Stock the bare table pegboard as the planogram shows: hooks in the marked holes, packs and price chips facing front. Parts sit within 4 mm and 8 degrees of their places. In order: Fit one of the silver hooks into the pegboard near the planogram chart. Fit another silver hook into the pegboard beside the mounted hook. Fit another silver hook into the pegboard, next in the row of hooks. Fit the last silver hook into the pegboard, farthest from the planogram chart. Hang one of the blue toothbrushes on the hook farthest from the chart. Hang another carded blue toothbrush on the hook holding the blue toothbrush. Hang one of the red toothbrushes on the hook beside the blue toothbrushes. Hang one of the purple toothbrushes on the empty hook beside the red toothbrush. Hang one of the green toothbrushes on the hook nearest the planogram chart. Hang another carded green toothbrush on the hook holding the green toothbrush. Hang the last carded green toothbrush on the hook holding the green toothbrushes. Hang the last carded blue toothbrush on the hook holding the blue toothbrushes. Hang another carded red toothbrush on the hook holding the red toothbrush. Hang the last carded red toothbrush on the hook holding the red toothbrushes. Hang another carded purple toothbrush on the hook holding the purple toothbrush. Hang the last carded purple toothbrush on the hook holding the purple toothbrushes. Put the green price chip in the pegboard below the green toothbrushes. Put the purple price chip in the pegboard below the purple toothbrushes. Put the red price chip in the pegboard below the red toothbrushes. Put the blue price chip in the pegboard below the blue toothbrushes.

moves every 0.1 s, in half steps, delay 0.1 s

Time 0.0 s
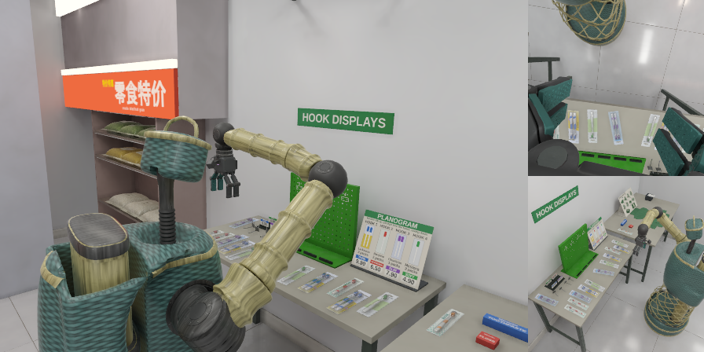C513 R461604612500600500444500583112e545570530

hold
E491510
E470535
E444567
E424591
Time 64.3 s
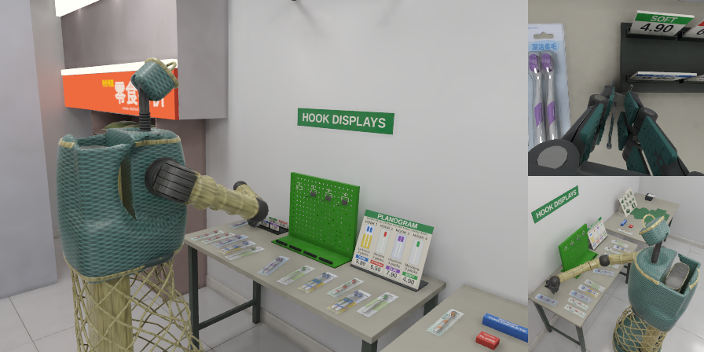C513 R486699808533593516545500411017e491641682

R481494490513500473500
R486496493512500479500
hold
R498500499502500497500
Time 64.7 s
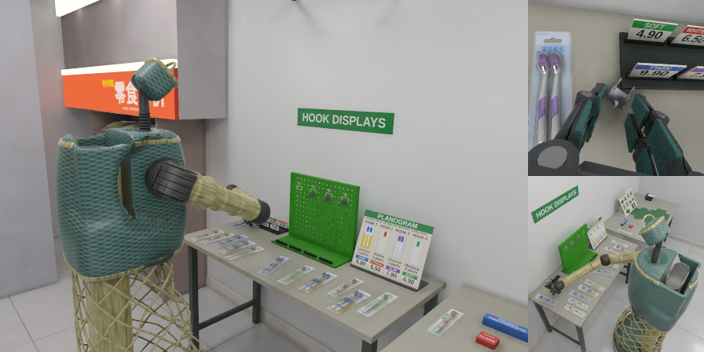C513 R482698807548584525545501411038e494643679

hold
hold
R497502501499508497476
R493504503501520491500e467506521
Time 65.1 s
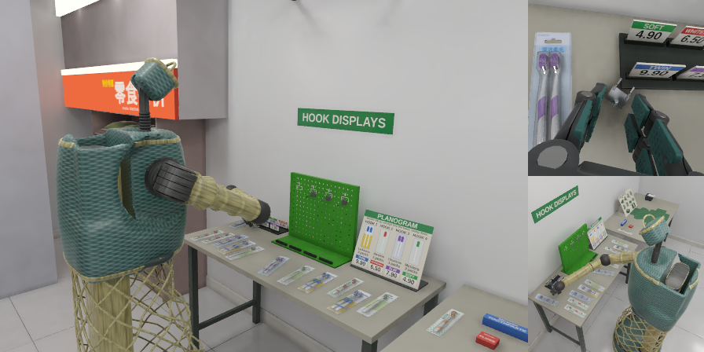C513 R482698806549584524543500410037e493643679

R488508507503532485500
R486510507504540483500
R488508504504538483500
R492504502503528488486
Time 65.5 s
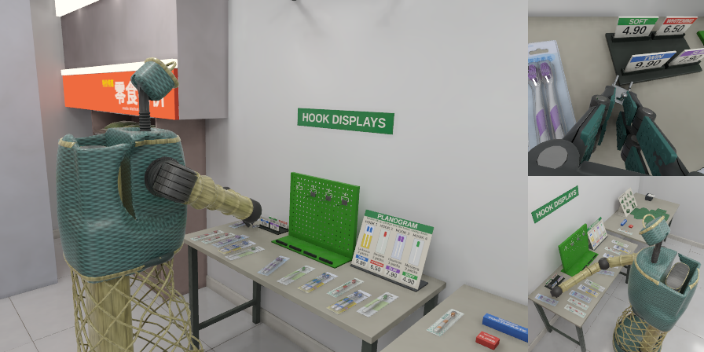C513 R480700808561578513521499402014e484644686

R494502501502514494500
hold
hold
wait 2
R500492500
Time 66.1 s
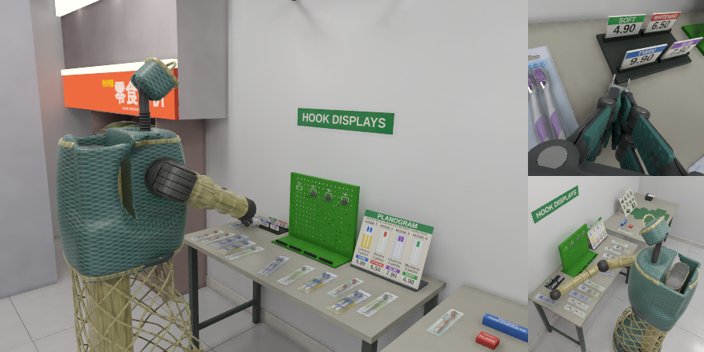C513 R479700808566575507512499401002e477643690

R500482500
R503458495500496500500
R507434490500494500500
R513414477499490502500
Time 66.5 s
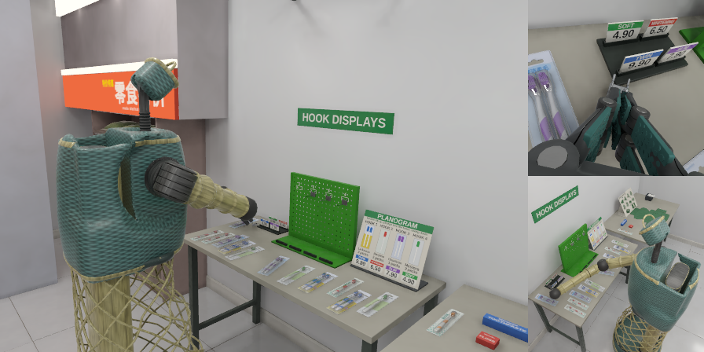C513 R480693807566575509514500401002e482640688

R520402463499484502500
R531404446499482502500
R540408436499482502500e592476437
R545418424499482502500e591482428
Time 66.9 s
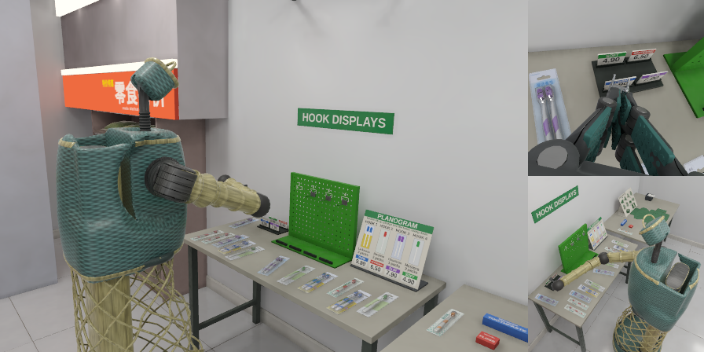C513 R484676800564576516524500403002e496635681

R549424419497482501500e589480420
R552432414497482501500
R556436412498482499500
R559440412500482500500
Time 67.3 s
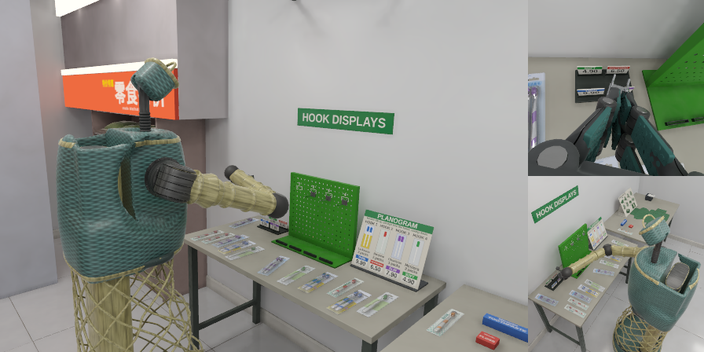C513 R495657780560576526540500408002e520629659

R561444411500482500500
R564446411498482499500e566476393
R569448411498482499500e560478388
R572450416498482499500e556476383
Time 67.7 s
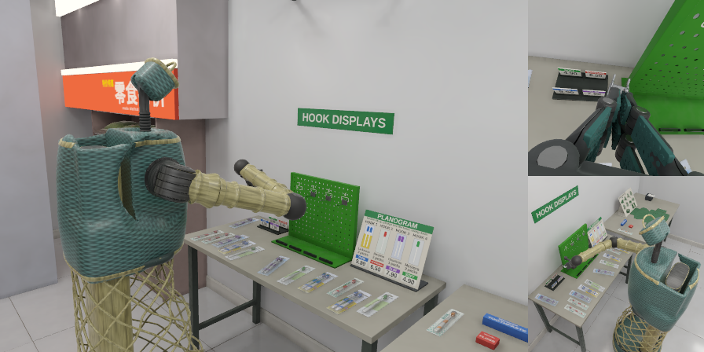C513 R507646763557576533551500414002e532625642

R577450424501482498500
R583450444501482498500
R581452468499484497500
R567464494498488499500
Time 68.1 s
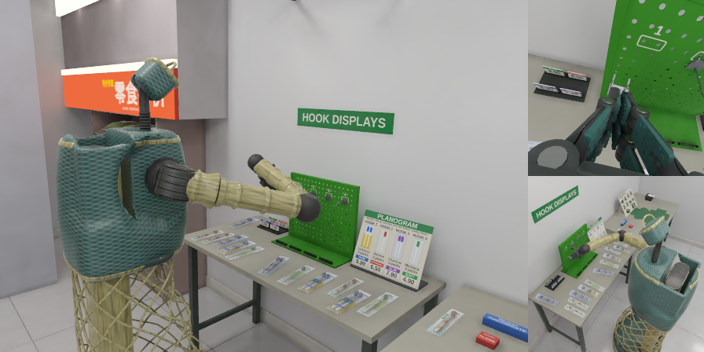C513 R523635747552575541562500422002e542619618

R548474510501494498500e507490483
R529484514501498498500
R515494510
hold
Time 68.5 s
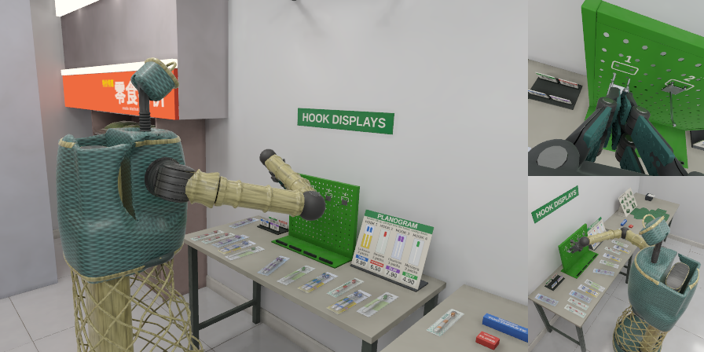C513 R535629748550574544567499426002e545614613

hold
hold
hold
R499500502
R501498503
